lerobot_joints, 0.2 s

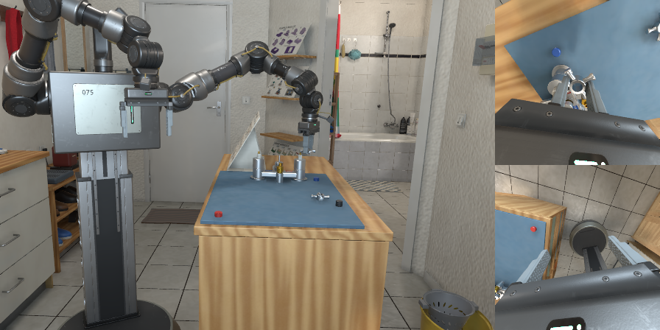R joints 141 -12 -121 91 -44 48 -161, 452 61 1144, 0 0 -100, 0 -100 0, 110. L joints 10 120 -50 85 -54 33 -70, 217 773 1015, 0 0 -100, 51 -86 0, 31. Torso joints 735. Base. Camera 1547 -173 1292, -87 44 -21, 44 90 3
{"right_j1.pos": 140.6, "right_j2.pos": -11.6, "right_j3.pos": -121.4, "right_j4.pos": 91.5, "right_j5.pos": -43.7, "right_j6.pos": 48.3, "right_j7.pos": -160.6, "right_grip.pos": 100, "left_j1.pos": 10.3, "left_j2.pos": 119.7, "left_j3.pos": -50.4, "left_j4.pos": 84.8, "left_j5.pos": -54.1, "left_j6.pos": 32.6, "left_j7.pos": -70.0, "left_grip.pos": 28, "t1.pos": 735.2, "forward.pos": 0.0, "left.pos": 0.0, "turn_left.pos": 0.0}

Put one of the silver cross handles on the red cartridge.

{"right_j1.pos": 140.6, "right_j2.pos": -11.6, "right_j3.pos": -121.4, "right_j4.pos": 91.5, "right_j5.pos": -43.7, "right_j6.pos": 48.2, "right_j7.pos": -160.6, "right_grip.pos": 100, "left_j1.pos": 14.3, "left_j2.pos": 124.0, "left_j3.pos": -58.1, "left_j4.pos": 86.5, "left_j5.pos": -51.1, "left_j6.pos": 35.3, "left_j7.pos": -79.8, "left_grip.pos": 19, "t1.pos": 735.2, "forward.pos": -0.2, "left.pos": -0.2, "turn_left.pos": 0.0}
